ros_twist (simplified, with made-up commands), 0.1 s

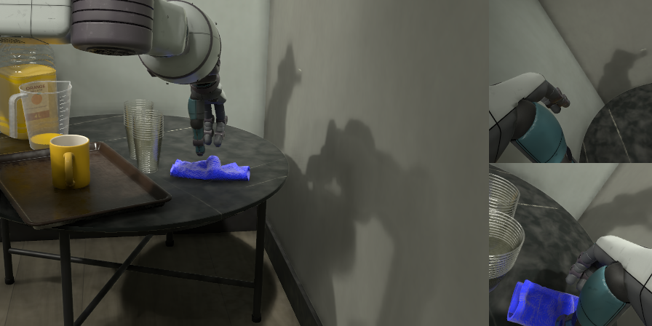R 901 -296 484, 1 0 -100, 88 48 1, 53, tips 21 22 153, 30 95 155, 6 95 155. L 790 100 855, 14 0 -99, -99 0 -14, 119, tips 21 14 152, 30 -130 154, 6 -130 154. Camera -138 -1476 1001, 66 67 -34, 72 -69 4

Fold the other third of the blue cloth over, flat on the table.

right_twist: {linear: {x: 0.021, y: -0.026, z: -0.009}, angular: {x: -0.01, y: -0.01, z: -1.12}}
right_gripper: {position: 0.053}
right_thumb: {thumb_x: 0.000, thumb_y: 0.000, thumb_z: 0.000}
right_index: {index_x: 0.000, index_y: 0.000, index_z: 0.000}
right_middle: {middle_x: 0.000, middle_y: 0.000, middle_z: 0.000}
left_twist: {linear: {x: 0.000, y: -0.002, z: 0.000}, angular: {x: 0.00, y: 0.00, z: 0.00}}
left_gripper: {position: 0.119}
left_thumb: {thumb_x: 0.000, thumb_y: 0.000, thumb_z: 0.000}
left_index: {index_x: 0.000, index_y: 0.000, index_z: 0.000}
left_middle: {middle_x: 0.000, middle_y: 0.000, middle_z: 0.000}
